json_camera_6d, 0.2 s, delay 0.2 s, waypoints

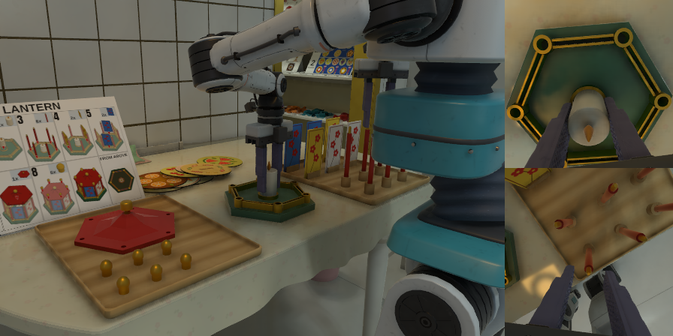R 331 -121 1076, -1 96 28, 100 1 1, 40. L 43 45 1047, -1 96 28, 70 -19 68, 43. Base. Camera 391, 1 -96 -28
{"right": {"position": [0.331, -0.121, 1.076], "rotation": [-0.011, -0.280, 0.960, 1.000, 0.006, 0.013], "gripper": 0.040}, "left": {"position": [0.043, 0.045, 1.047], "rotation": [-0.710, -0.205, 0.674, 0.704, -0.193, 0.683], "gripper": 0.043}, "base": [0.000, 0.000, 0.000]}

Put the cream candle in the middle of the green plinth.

{"right": {"position": [0.331, -0.030, 1.102], "rotation": [-0.014, -0.283, 0.959, 1.000, 0.000, 0.015], "gripper": 0.040}, "left": {"position": [0.042, 0.044, 1.047], "rotation": [-0.715, -0.202, 0.669, 0.699, -0.198, 0.688], "gripper": 0.033}, "base": [0.000, 0.000, 0.000]}
